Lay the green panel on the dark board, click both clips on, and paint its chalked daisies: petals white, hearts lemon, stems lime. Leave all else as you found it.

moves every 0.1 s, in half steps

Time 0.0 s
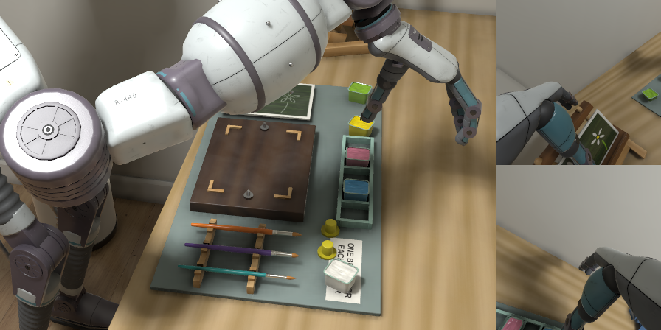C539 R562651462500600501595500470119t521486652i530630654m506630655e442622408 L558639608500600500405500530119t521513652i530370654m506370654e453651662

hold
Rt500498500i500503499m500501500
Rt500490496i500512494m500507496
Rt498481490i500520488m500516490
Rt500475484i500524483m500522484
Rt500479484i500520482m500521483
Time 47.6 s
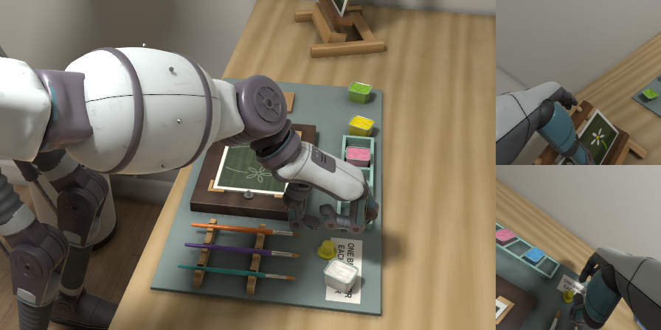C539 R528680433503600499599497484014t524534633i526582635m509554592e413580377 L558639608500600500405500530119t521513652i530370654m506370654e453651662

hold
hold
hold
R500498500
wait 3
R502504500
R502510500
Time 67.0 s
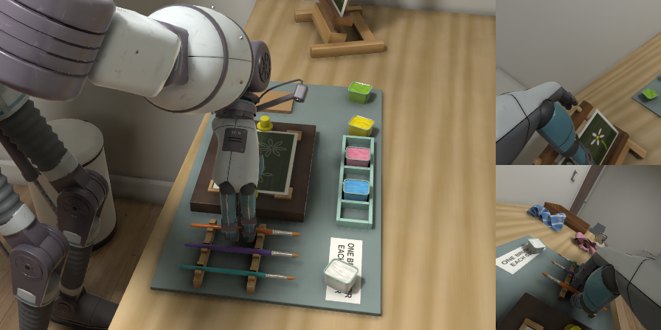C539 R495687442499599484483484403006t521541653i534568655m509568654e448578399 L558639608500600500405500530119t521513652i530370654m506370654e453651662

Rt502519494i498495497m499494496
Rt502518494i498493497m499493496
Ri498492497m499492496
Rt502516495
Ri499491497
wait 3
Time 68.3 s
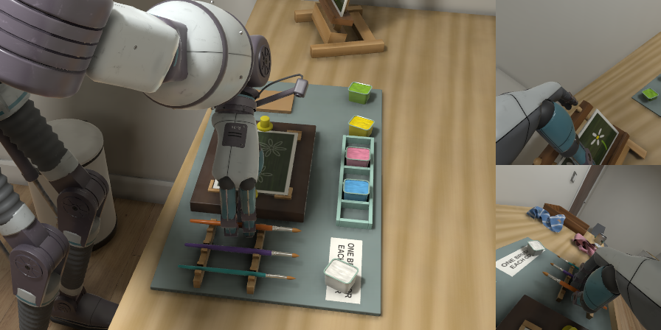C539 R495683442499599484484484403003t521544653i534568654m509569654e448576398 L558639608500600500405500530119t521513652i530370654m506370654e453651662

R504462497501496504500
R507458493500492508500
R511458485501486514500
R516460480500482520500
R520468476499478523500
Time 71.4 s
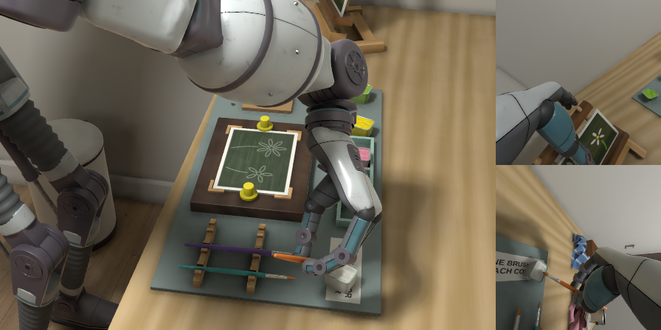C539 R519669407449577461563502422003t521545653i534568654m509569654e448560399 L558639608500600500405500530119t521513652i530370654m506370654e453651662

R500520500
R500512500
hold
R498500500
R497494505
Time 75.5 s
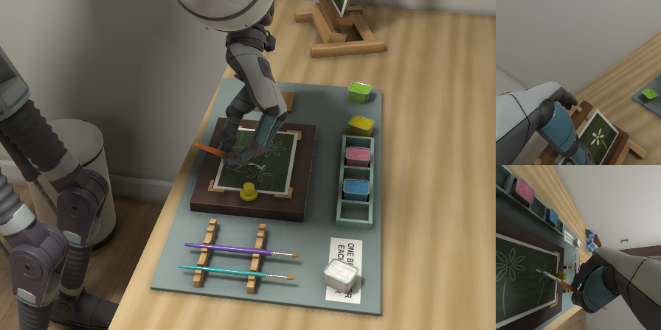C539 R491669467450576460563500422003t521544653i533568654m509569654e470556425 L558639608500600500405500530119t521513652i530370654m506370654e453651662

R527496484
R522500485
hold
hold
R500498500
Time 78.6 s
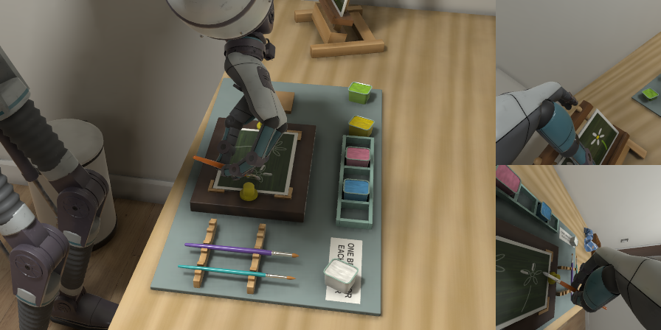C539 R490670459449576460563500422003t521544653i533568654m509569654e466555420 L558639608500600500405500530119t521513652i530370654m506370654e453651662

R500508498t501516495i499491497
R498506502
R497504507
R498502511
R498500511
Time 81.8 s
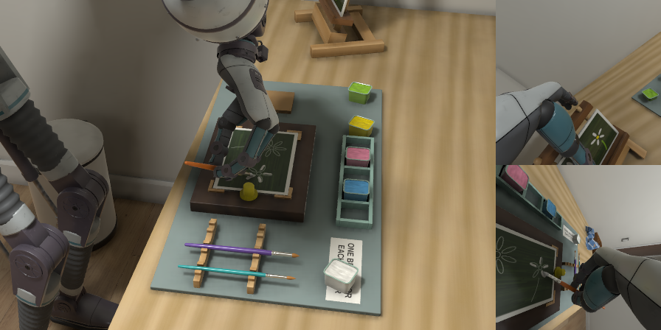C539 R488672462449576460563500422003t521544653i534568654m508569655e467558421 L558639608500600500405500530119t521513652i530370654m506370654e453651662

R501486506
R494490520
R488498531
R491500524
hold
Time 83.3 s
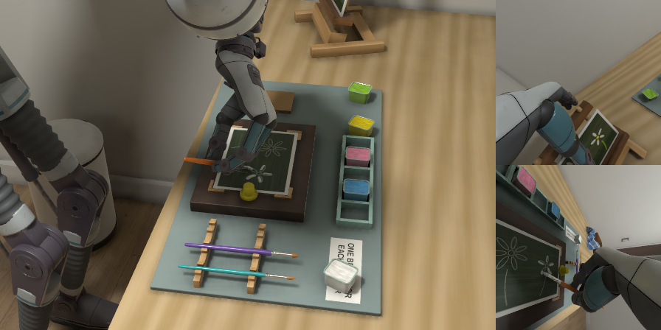C539 R487672466449576460563500422003t521544653i534567654m508569655e469559423 L558639608500600500405500530119t521513652i530370654m506370654e453651662

R507500493
R507498493
R505492497
R504486497
R499484484
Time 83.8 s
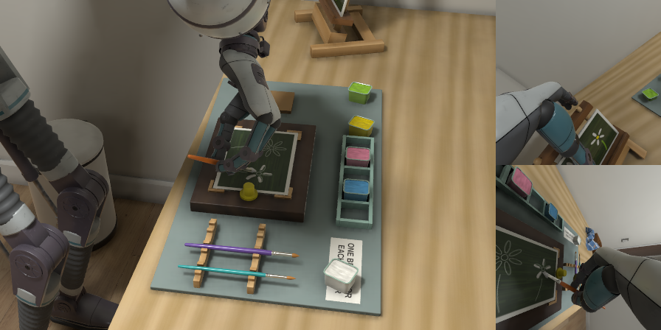C539 R488671464450576460563500422003t521544653i534567655m508569655e468558423 L558639608500600500405500530119t521513652i530370654m506370654e453651662

R496484468
R494488460
R496492460e479482476
R499496476e490488490
hold
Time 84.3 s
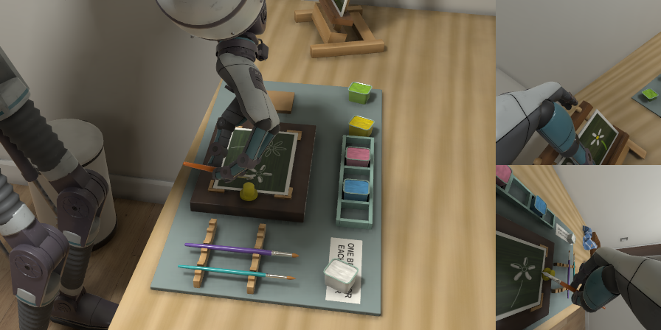C539 R487668456450576460563500422003t521544653i534567655m508569655e463553417 L558639608500600500405500530119t521513652i530370654m506370654e453651662

R500502500498500502500
hold
R500500500
R500500502
R513504514
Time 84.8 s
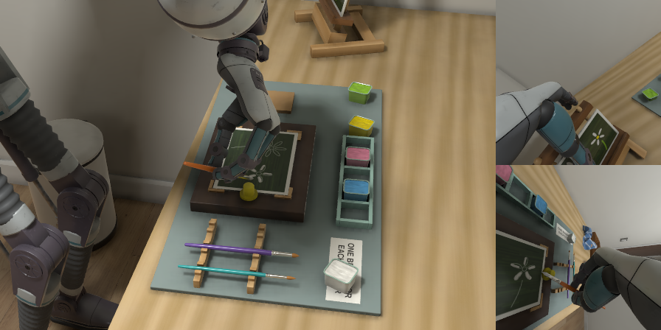C539 R488668456449576459563500422003t521544653i534567655m508569655e464553417 L558639608500600500405500530119t521513652i530370654m506370654e453651662

R528508525
R537512529
R535510530m500491496
R522508518
R507508505502500498500
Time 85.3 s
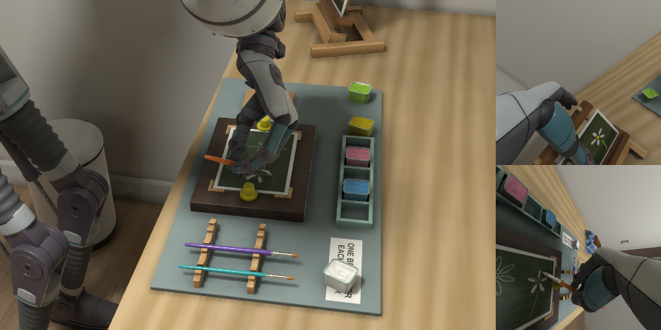C539 R495670463449575459563500422003t521544653i534567655m509569655e469557424 L559639608500600500405500530119t521513652i530370654m506370654e453651662

R498510498
R498510498
R496506499
R492504500
R490502502
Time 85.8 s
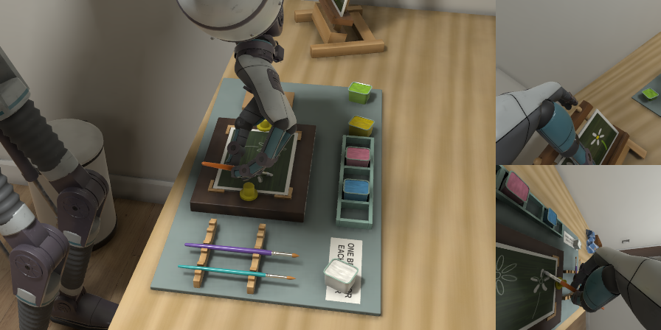C539 R494672462449576460563500422003t521544653i534567654m509569655e469558423 L558639608500600500405500530119t521513652i530370654m506370654e453651662

R488500502
R490498502
R492498502
R496494501
R499488504
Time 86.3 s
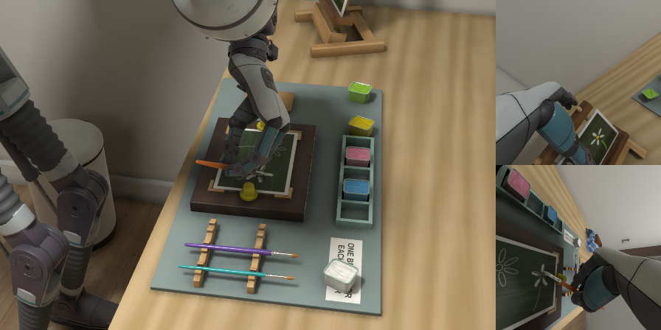C539 R492672463449576460563500422003t521544653i534567655m509568655e468558423 L558639608500600500405500530119t521513652i530370654m506370654e453651662

R502488520
R503496534
R504500528
hold
hold
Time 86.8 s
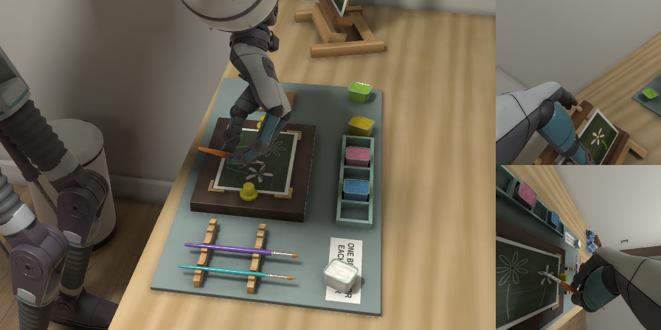C539 R492670468449576460563500422003t521544653i534567655m509568655e471558426 L558639608500600500405500530119t521513652i530370654m506370654e453651662

Rt503516495i498492497m499491495
hold
hold
R498508500
R496514499
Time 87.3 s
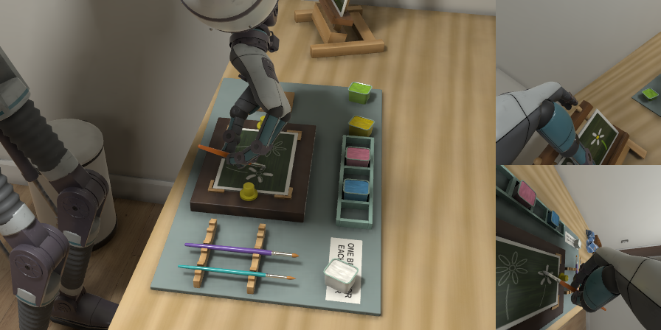C539 R492671468449576460563500422003t522544653i533568655m509568654e471558426 L558639608500600500405500530119t521513652i530370654m506370654e453651662

R495512495
R494504493
R494502491
R494500491
R496500491
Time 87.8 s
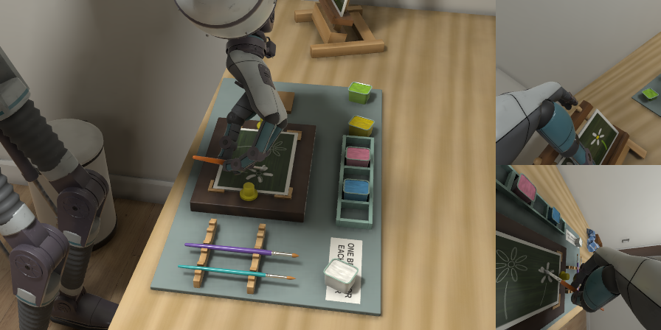C539 R491672466449576460563500422003t522544653i533568655m510568654e470559425 L558639608500600500405500530119t521513652i530370654m506370654e453651662

R496498491
R497494495
R499486496
R495482485
R487482468
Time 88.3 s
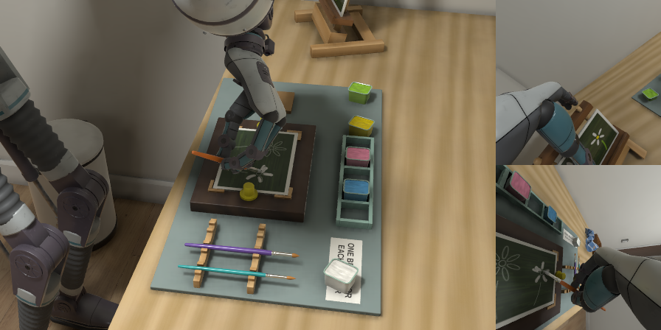C539 R490670464449576460563500422003t522544653i533568655m509568654e468556422 L558639608500600500405500530119t521513652i530370654m506370654e453651662

R483488458
R486494460
R491498475
hold
hold
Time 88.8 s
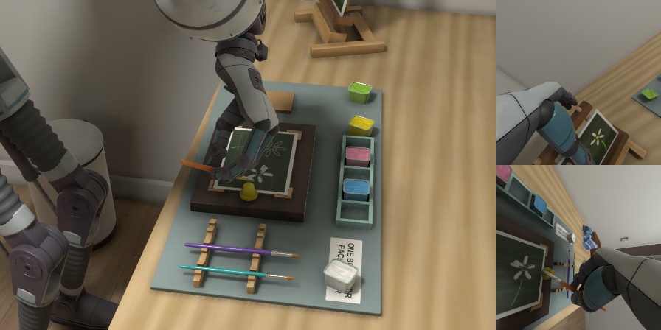C539 R487668456449576460563501422003t522544653i533568655m509568654e463554416 L558639608500600500405500530119t521513652i530370654m506370654e453651662

hold
R500500500
hold
R507504505
R518510519
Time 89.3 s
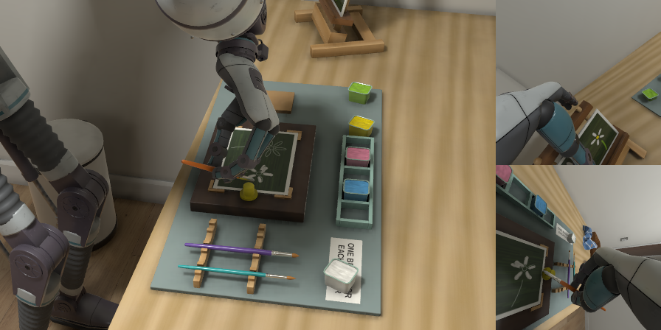C539 R488668456449576460563500422003t522544653i533568655m509568654e464554417 L558639608500600500405500530119t521513652i530370654m506370654e453651662

R521514524
R511512514
R503508504502500500500
R500508498
R498506498
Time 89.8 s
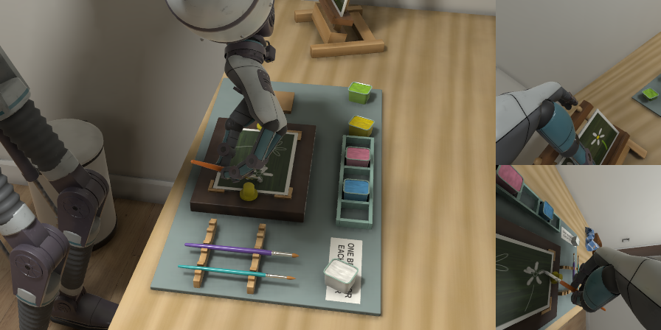C539 R490671460449576460562501422003t522544653i533568655m509568654e466557420 L558639608500600500405500530119t521513652i530370654m506370654e453651662

R497504505
R498502509
R498502511
R498500511
R498500509
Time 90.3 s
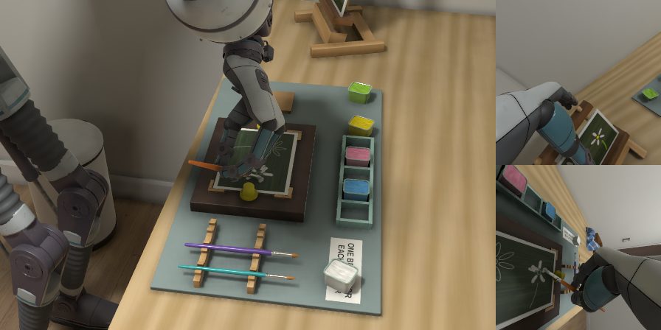C539 R490672462449577460562501422003t522544653i533568655m509568654e467558421 L558639608500600500405500530119t521513652i530370654m506370654e453651662

R499496506
R501490504
R496484493
R486480470
R483482465t501516494i499492497m499493496
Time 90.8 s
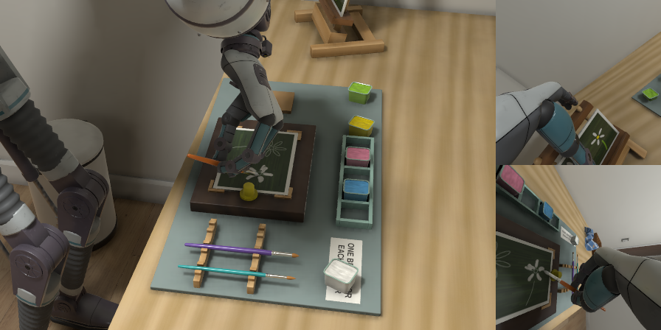C539 R488669460449576460563501422003t522544653i533568655m509568654e465555419 L559639608500600500405500530119t521513652i530370654m506370654e453651662

R490490480
hold
hold
hold
hold
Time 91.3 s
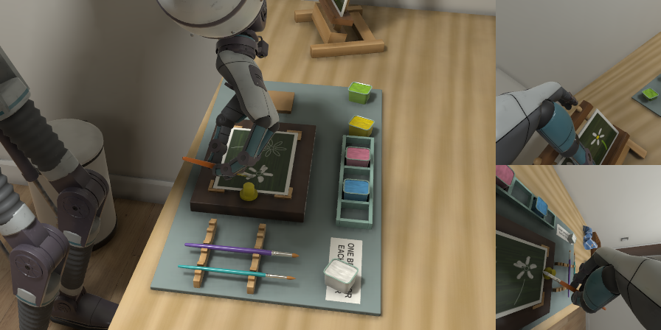C539 R487667457449577460563501422003t522544653i534568655m509568654e463554416 L559639608500600500405500530119t521513652i530370654m506370654e453651662

R501496494e498490500
R505490487
R517484472
R528484458
R540484437 L500500500
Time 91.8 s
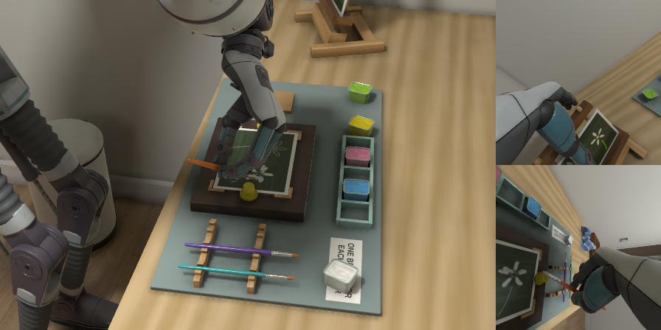C539 R491664452449576460563501422003t522544653i534568655m509568654e461551414 L558639608500600500405500530119t521513652i530370654m506370654e453651662

R548488423
R554492413
R557496409
R556500407
R557502409e473514469
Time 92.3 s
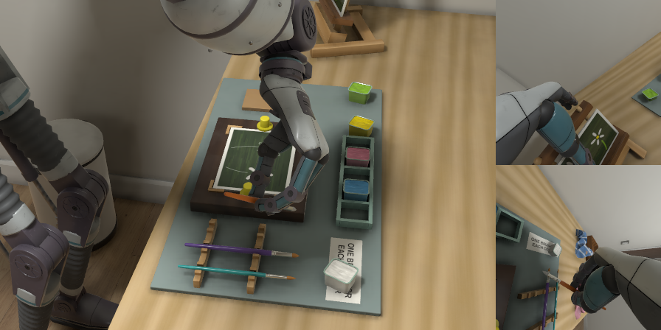C539 R505663429449576461562502422003t522544653i534568655m509568654e453548406 L558639608500600500405500530119t521513652i530370654m506370654e453651662

R556502413e475530468
R550506416e478530472
R541508430e483530479
R531512451e488538482
R518510470e491528487
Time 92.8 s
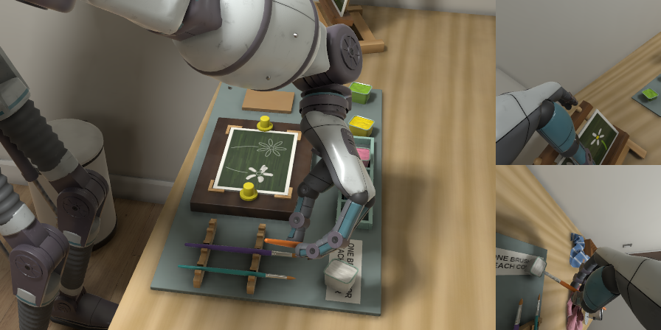C539 R517664410449576461562502422003t522544653i534568655m509568654e448556400 L558639608500600500405500530119t521513652i530370654m506370654e453651662

R509510484
R505504495
R502502500
hold
R500500500
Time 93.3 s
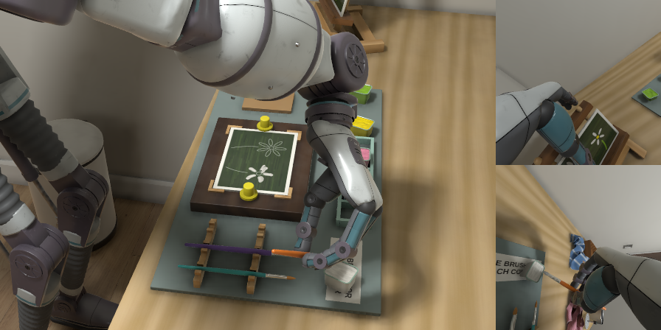C539 R519666407449577460563501422003t522544653i534568655m509568654e448558399 L558639608500600500405500530119t521513652i530370654m506370654e453651662

hold
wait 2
R500510500
R500518498
R500526498
R500526498
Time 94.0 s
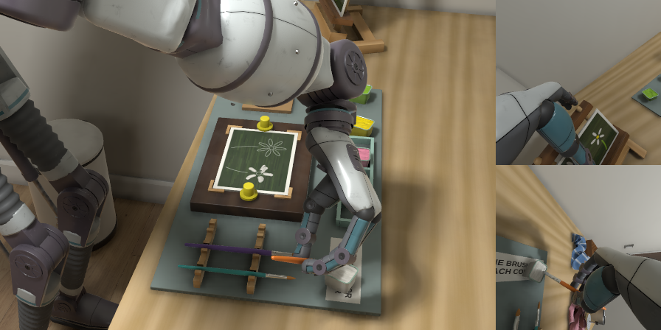C539 R519669407449577460563501422003t522544653i534568655m509568654e449560399 L558639608500600500405500530119t521513652i530370654m506370654e453651662

R500520498
R500510500
R500504500
R498502500
R499494504
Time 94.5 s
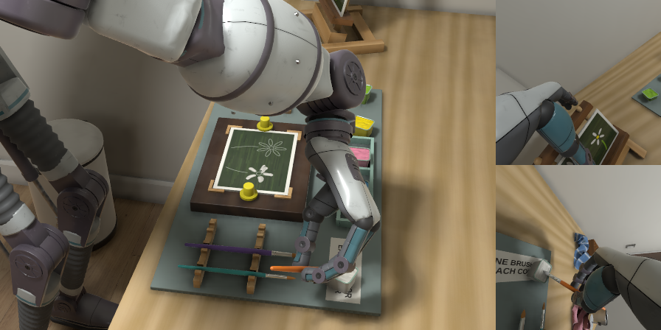C539 R519672407449577460563501422003t521544653i534568655m509568654e449562400 L558639608500600500405500530119t521513652i530370654m506370654e453651662

R498486511
R495476524
R489472537
R483472559
R479476576
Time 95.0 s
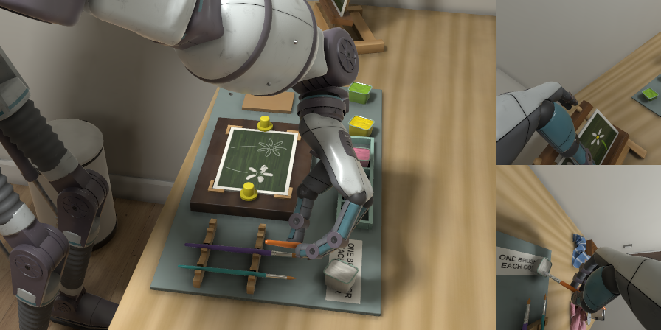C539 R516666415450577460563501422003t521544653i534568655m509568654e450558401 L558639608500600500405500530119t521513652i530370654m506370654e453651662

R476482591
R473490599
R473496606t503516495
R473496606
R470498604
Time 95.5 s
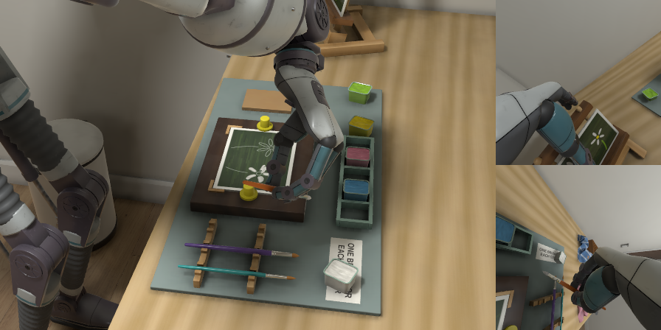C539 R509663441450577460563500422003t522544653i534568655m509568654e458558409 L558639608500600500405500530119t521513652i530370654m506370654e453651662

R471500606e546504554
R473500606e553482571
R475498605e555476581
R473500606e552470585
R472504602e547484582
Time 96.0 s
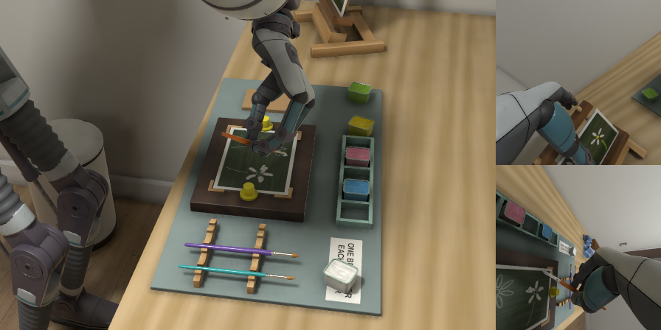C539 R501663469450577460563501422003t522544653i534568655m509568654e471555427 L558639608500600500405500530119t521513652i530370654m506370654e453651662

R477508588e538504568
R478520574
R487524554
R491524537
R494522522
